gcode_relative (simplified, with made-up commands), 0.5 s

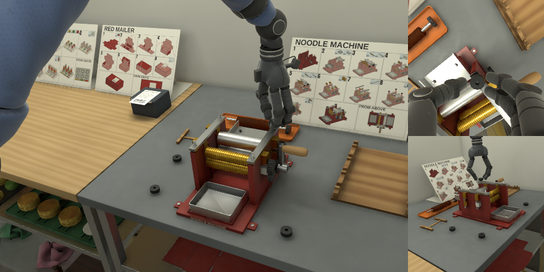R 474 -873 190, 0 0 -100, -96 -30 0, 33, tips 0 -28 176, 15 27 177, -15 28 178. Base. Camera -506 -666 760, 85 -1 -52, -7 -99 -11

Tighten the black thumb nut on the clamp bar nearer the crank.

G91 G1 X-1.4 Y1.7 Z-0.9 A-0.1 B-0.3 C52.8 S24.1
M100 (thumb) 0.0 4.5 0.1
M100 (index) 0.0 -4.1 0.1
M100 (middle) 0.0 -4.8 0.0
